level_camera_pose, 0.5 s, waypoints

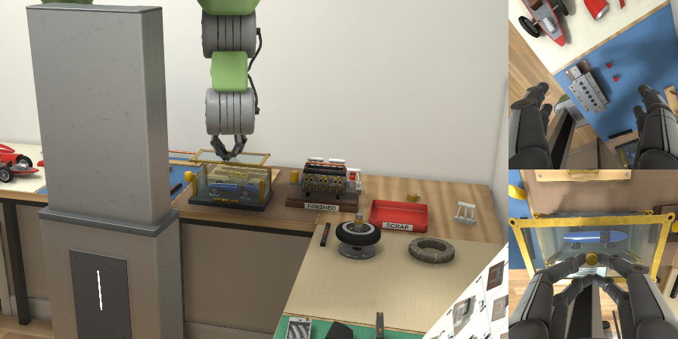R -73 581 1765, 1 100 -1, 97 -1 -24, 12, tips 18 -15 146, 18 13 146, -18 4 146, -18 -7 146. L -583 526 1959, 0 100 0, 72 0 70, 126, tips 18 74 147, 18 -74 147, -18 -74 147, -18 74 147. Base. Camera 733, 0 34 94, 100 0 0
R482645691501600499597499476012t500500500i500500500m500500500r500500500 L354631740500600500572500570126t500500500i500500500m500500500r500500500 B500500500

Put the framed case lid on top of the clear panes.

R482652691500600500597500475000t500515493i500478489m500479488r500521489 L354631740500600499572500570126
